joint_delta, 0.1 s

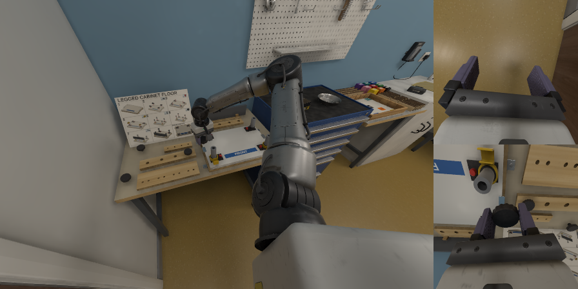R joints 29 115 -54 110 -76 61 -128, 284 -620 1000, 1 -1 -100, 80 61 0, 46. L joints 24 -11 138 48 6 9 140, 74 359 392, -31 44 -84, 93 31 -19, 94. Torso joints 337. Base. Head -85 44. Camera 167 -82 1490, 6 -72 -69, -100 -9 0

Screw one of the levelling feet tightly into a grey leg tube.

R535546454528522490343494 L501500500500500500500500 B500500500 E501500
